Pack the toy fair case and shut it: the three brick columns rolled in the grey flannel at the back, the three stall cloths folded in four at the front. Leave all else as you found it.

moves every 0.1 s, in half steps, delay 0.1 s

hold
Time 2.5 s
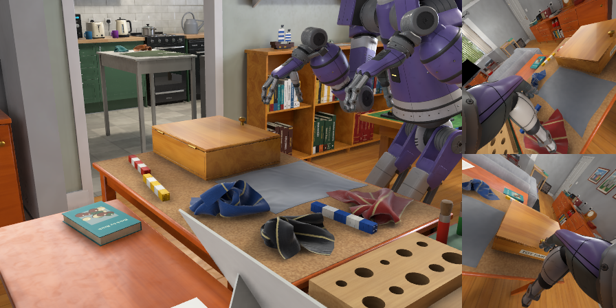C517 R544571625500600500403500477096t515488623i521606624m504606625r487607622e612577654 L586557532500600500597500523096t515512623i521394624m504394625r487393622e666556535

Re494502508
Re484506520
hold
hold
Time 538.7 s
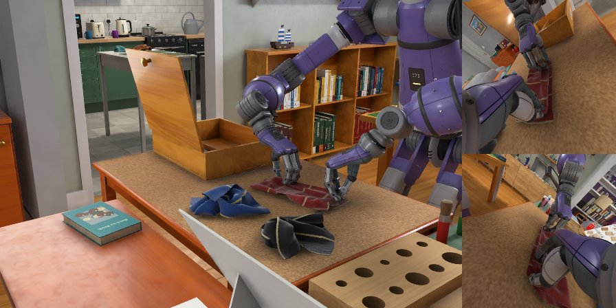C517 R537610546506599492564490424025t516529623i521572626m504568624r488566621e546553632 L566610514494600496593504464000t512456624i522451625m503451626r487453622e649527474

R493502507t500508498i499487498r500498500
R494502506500500500500t499497502i500490499m500499501r500497500
Rt499491503i500492499r500497500
Rt499491503r500496500
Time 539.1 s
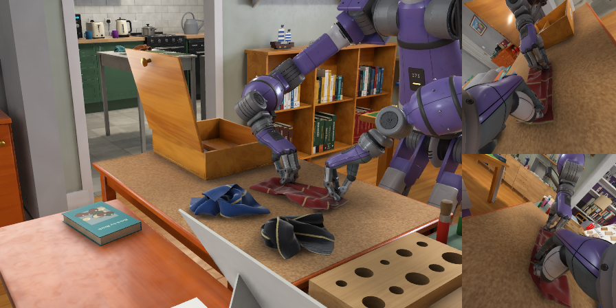C517 R536611547507599491564489424012t516541621i521572626m504563624r488563621e547553632 L566610514494600496593504464000t512456624i522451625m503450626r487453622e649528474

Rm500499500
Rt499496501m500499500
Rt500497501i500492498
Rt500497501i500492499m500501501 Lt506475488i497517492m501510495r500499500
R496494502t500494501i500495499m500505501r499505501 L505502496t505488494i499506497m501501497r499492501
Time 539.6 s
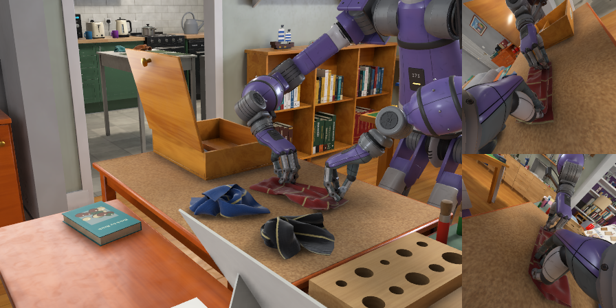C517 R536611547507599491564489424020t515532623i521573626m504563625r488560621e547553632 L566610514494600496593504464000t512456624i522451625m503450626r487453622e649528474

R498488503t500489501i500500499m500510501r499511501 L506500494t503508500i499489501m501489499r499484501
R499484502t500487501i500502499m500512500r500514500 L506500494t503520501i500481500m502482499r500480501
R500484500i500503499r500511500 L505500496t502524501i498485498m501482499r501487500
R501484498t500494500r500507500 L504500501i499487499r501491499
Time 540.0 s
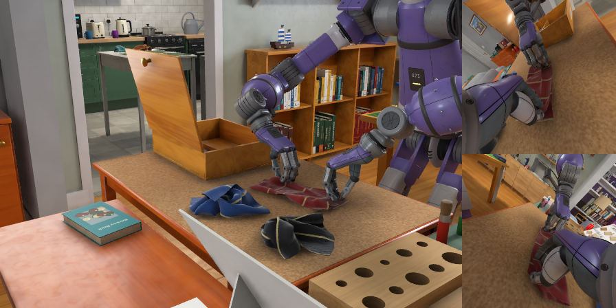C517 R536608547507599492564489424037t515521624i521574626m504573625r487572622e546552633 L567610513494600496593504464014t515466624i522438626m504438625r487436623e650527474

R500484500 L504500501t500506500i499495500m500495500r500495499
R498484499 L503500499
R498486499 L503500499
hold
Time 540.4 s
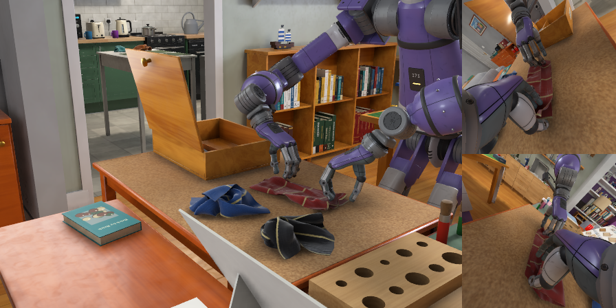C517 R536605547506599492564489424044t515517624i521576625m504576625r487576622e545551633 L568610513494600496593504464033t515477624i521430625m504430625r487430622e650527474

hold
hold
R502494501 L503488499t500504500i500496500m500496500r500496500
R501484503 L506476499t500506500i500494500m500494500r500494500
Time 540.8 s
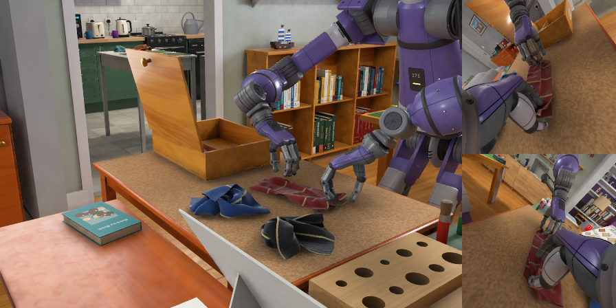C517 R536604547507599492564489424044t515517624i521576625m504576625r487576622e545551633 L568609513494600496593504464033t515477624i521429626m504429625r487429622e651527474

R497474505 L507464497500504500500e504466491
R493472507502500501500 L508460496501508498500
R489474509 L506464492502516497500
R486478510503500502500 L502470489501522496500
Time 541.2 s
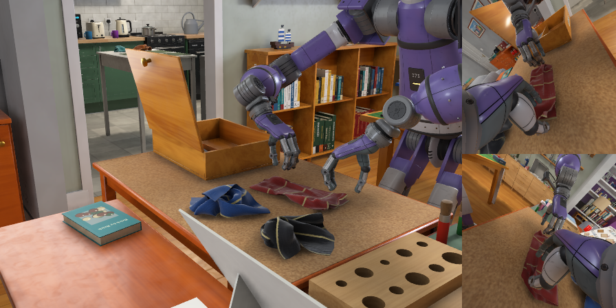C517 R534599549506600492564490424044t515517624i521576625m504576625r487576622e544549635 L570602512495600497591503458044t515483624i521424626m504424625r487423622e651518472

R483482511503500502500 L500474486499526497500e481450497
R482482509505500503500 L498476484501528496500e487462498
R481484511505500503500 L499480483502530497500e491476499
R481482511505500503500 L497478483502530497500
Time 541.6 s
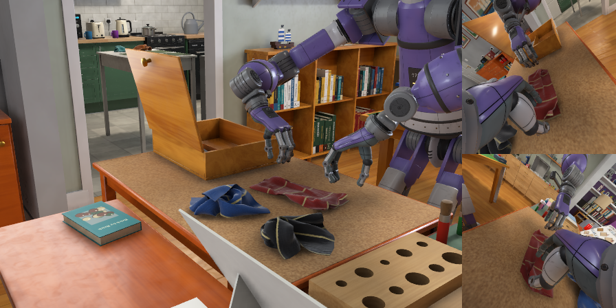C517 R531595551504600495564494423044t515517624i521576625m504576625r487576622e542546636 L570597509497600498581502441044t515483624i521424626m504424625r487423622e648510471

R482484512505500503500 L498478484502530497500
R481480511 L497476486502530497500
R482484512503500502500 L500480486502532497500
R481484511505500503500 L499480487502530497500
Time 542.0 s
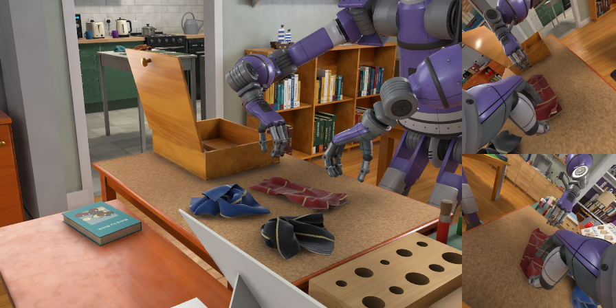C517 R527592554502600498564497423044t515517624i521576625m504576625r487576622e540544636 L569592506499600500567501426044t515483624i521424626m504424625r487423622e649512471

R484486509 L498484489499524497500
R488490507503500502500 L498486492499518497500
R495496504
L499498497
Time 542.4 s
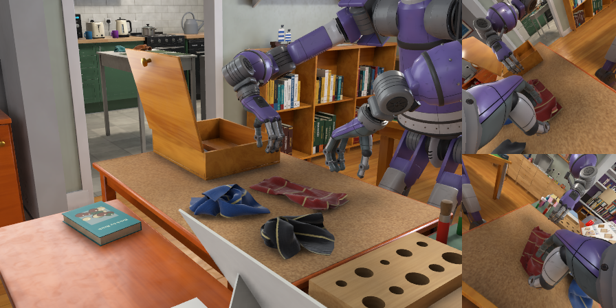C517 R524589555500600500564500423044t515517624i521576625m504576625r487576622e540542636 L569589504500600500556500417044t515483624i521424626m504424625r487423622e647513472

L501500498500500500500
L500500500
R498500499
R499502490500498500500 L497504508500498500500
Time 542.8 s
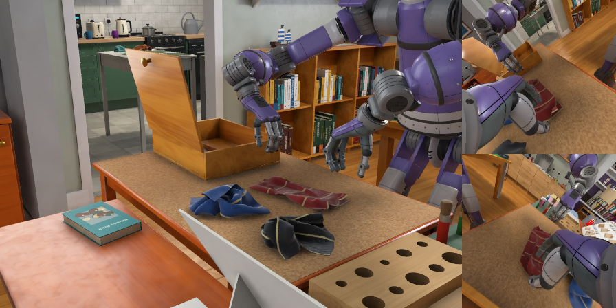C517 R524589555500600500564500423044t515517624i521576625m504576625r487576622e540542636 L569589504500600500556500417044t515483624i521424626m504424625r487423622e647513472

R502506479 L492506516500496500500
R503510463500496500500 L488510526500494500500e483494503
R502510453500496500500 L483510532500492500500
R502510451500496500500 L483512537500490500500
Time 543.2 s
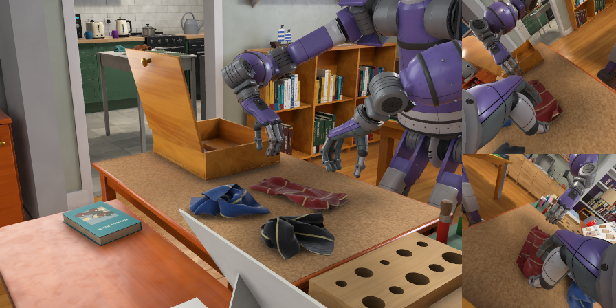C517 R525591548500600500566500425044t515517624i521576625m504576625r487576622e539543629 L567591509500600500560500420044t515483624i521424626m504424625r487423622e644512472

R503512452500496500500 L483512537500490500500
R502512451499494502500 L483512537500490500500
R503514449 L480512537502488501500
R503514452499496502500 L481512536501490503500
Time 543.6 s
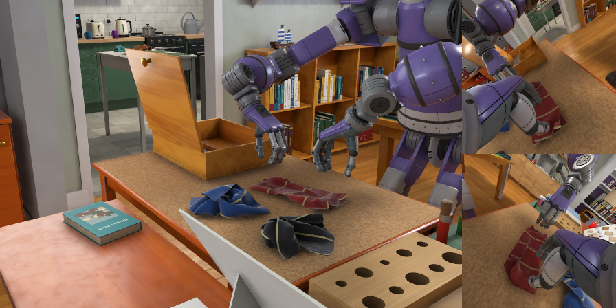C517 R525594538500600500568500427044t515517624i521576625m504576625r487576622e540543617 L563594517501600500566500425044t515483624i521424626m504424625r487423622e638512474

R506512451500496500500 L481512536499490502500e466490511
R512514453500496500500 L478514536500492500500e460490514
R518514459 L474516536e457496517
R526518462 L472518534500498500500
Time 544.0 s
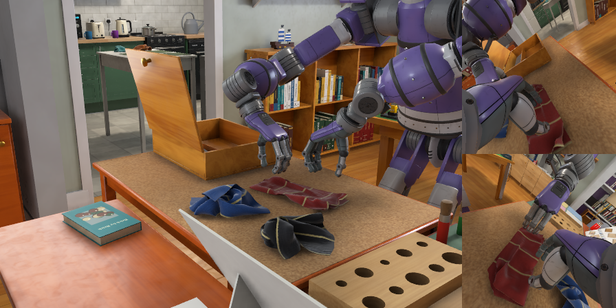C517 R527597529501600500570500429044t515517624i521576625m504576625r487576622e543543607 L559597524500600501570500428044t515483624i521424626m504424625r487423622e631511476

R532518463 L467518536
R534524467 L468522534
R530522469 L470522531
R524520475 L476520525
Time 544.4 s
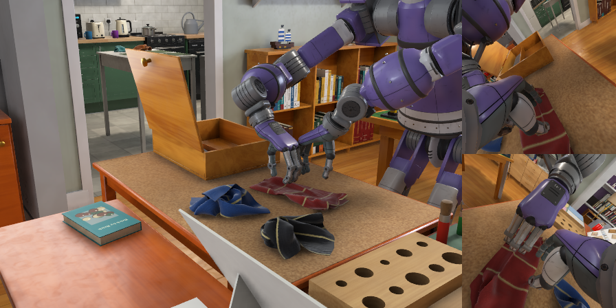C517 R534601522500600500570500429044t515517624i521576625m504576625r487576622e546544601 L552601531500600500570500429044t515483624i521424626m504424625r487423622e622514481

R518516483 L482516517
R508508491 L490510508
R502504497
R500500500
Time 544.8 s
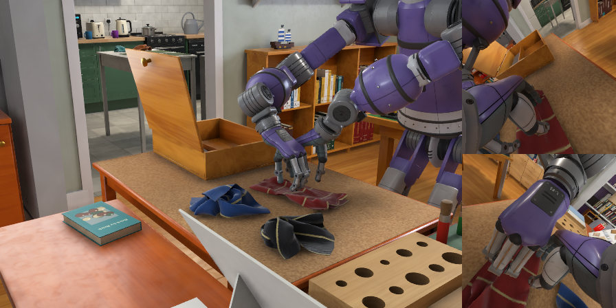C517 R536603519500600500570500429044t515517624i521576625m504576625r487576622e548545599 L550603533500600500570500429044t515483624i521424626m504424625r487423622e619515483

hold
hold
R500506500 L500504500
R502512501 L502510501
R503518502 L502518501
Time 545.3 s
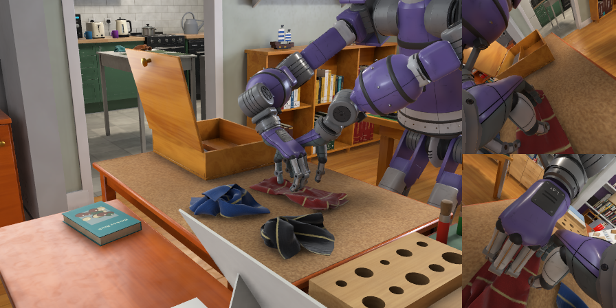C517 R536604520500600500570500429044t515517624i521576625m504576625r487576622e548546599 L550604533500600500570500428044t515483624i521424626m504424625r487423622e619516483

R502520504 L502520501
R502520504 L502520501
R502518501 L502518501
R501516498 L500516500
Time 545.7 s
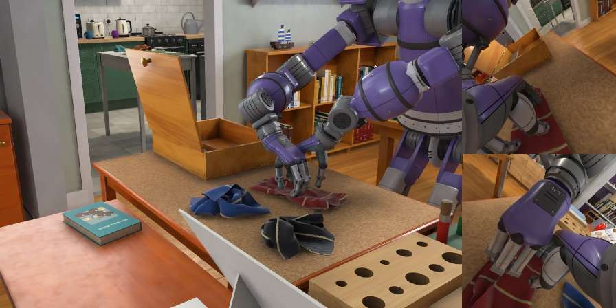C517 R537608520500600500570500429044t515517624i521576625m504576625r487576622e549547599 L550608533500600500570500429044t515483624i521424626m504424625r487423622e619519484

R500514500 L500514500e492500504
R500510500 L500510500e493498503
R499508502e496498502 L500506500e496500502
R500504500e496496502 L500504500e500504500
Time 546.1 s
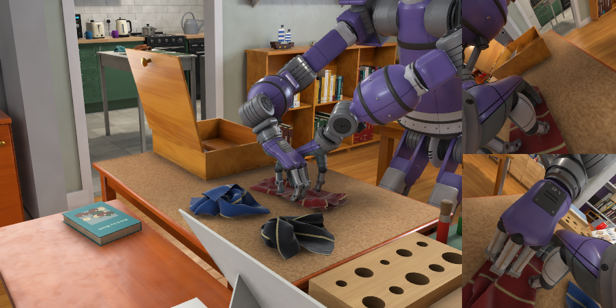C517 R537610520500600500570500429044t515517624i521576625m504576625r487576622e549548599 L550610533500600500570500428044t515483624i521424626m504424625r487423622e618520485

Re499496502
hold
hold
hold
L500502500
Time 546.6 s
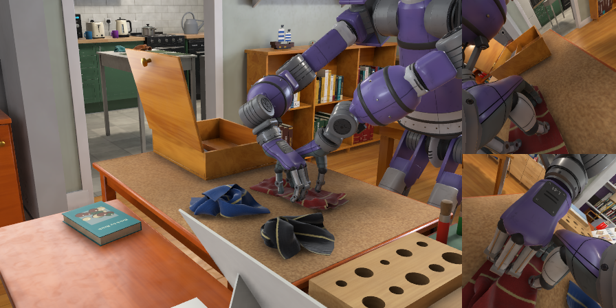C517 R537611520500600500570500429044t515517624i521576625m504576625r487576622e549547599 L550610533500600500570500429044t515483624i521424626m504424625r487423622e618520485

R500504500 L500504500
R500508500 L500508500
R500510500 L500508500m500500501
R499510502500500500500 L501508498
L501510498
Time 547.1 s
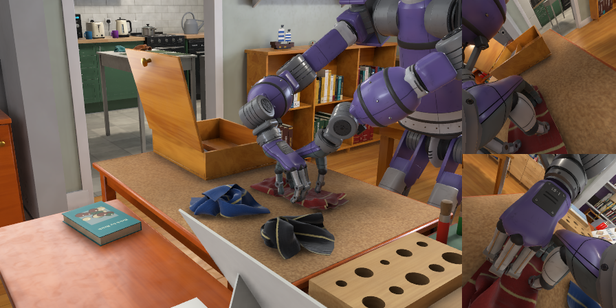C517 R537611520500600500570500429044t515517624i521576625m504575625r487576622e550547598 L550611534500600500570501429044t515483624i521424625m504424625r487423622e618521485

Rm500501501 Lt500499500
Rt499501500 L501508498498500499500
Ri499500500m500502501
Lm501498500
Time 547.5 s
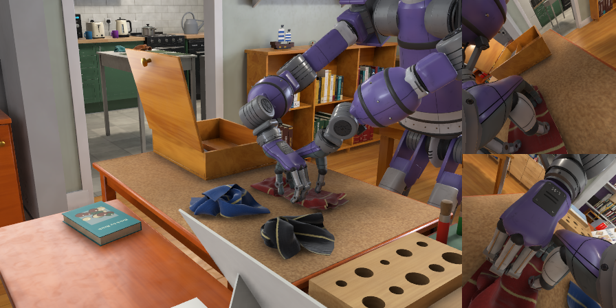C517 R537611520500600499570500429044t515517624i521576625m504575625r487576622e549547598 L550611533499600500570501429043t515483624i521424625m504425625r487423622e618520485

Li501499500
Rm500502501
Lt499499500
Rm500501501r500499500 Lr500501500
R499508502t500505500i500495500m500496500r500494500 Lt500495500i500504500m499504500r500505500
Rm500495500 Lm499505500
Rr500494500 Lt500495500r500505500
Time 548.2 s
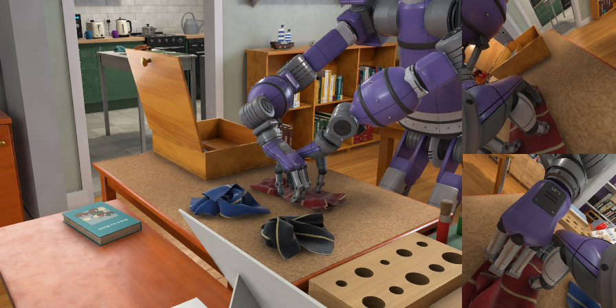C517 R537611520500600499570500429041t515518624i521574625m504574625r487573622e549547598 L550611533499600500570501429041t515481624i521425625m504425625r487426622e618520485

Rt500504500i500495500m500495500r500494500 Lt500496500i500504500m500505500r500505500
Rt500504500m500496500r500494500 Lt500496500i500504500m500505500r500505500
Rt500504500i500495500m500496500r500494500 Lt500496500i500504500m500505500r500505500
Rt500505500i500495500m500496500r500494500 Lt500495500i500504500m500505500r500505500
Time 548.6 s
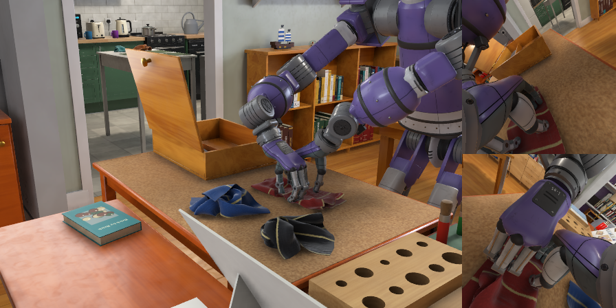C517 R537611520500600500570500429033t515520624i521569625m504568625r487566622e549547598 L550611533499600500570501429033t515478624i521428625m504432625r487432622e618520485

Rt500505500i500495500m500496500r500494500 Lt500495500i500504500m500505500r500505500
Rt500506500i500495500m500496500r500494500 Lt500495500i500504500m500505500r500505500
Rt500506500i500495500m500496500r500494499 Lt500494500i500504500m500505500r500505500
Rt500506500i500495500m500496500r500494499 Lt500494500i500504500m500505500r500505500
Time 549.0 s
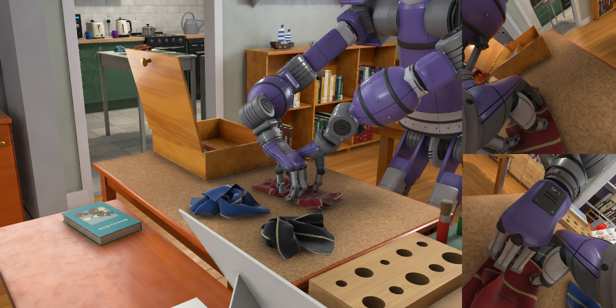C517 R537611520500600500570500429025t515523625i521564625m504564625r487559622e549547598 L550611533499600500570501429025t515474625i521432625m504437625r487438622e618520485

Rt500507500i500494500m500496501r500494500 Lt500494500i500504500m500505500r500505500
Rt500507500i500494500m500496501r500495500 Lt500494500i500504500m500505500r500505500
Rt500507500i500494500m500495500r500495500 Lt501494500i500504500m500505500r500506500
R501508503t500507500i500493500m500494500r500495500 Lt501493499i500504500m500505500r500506500
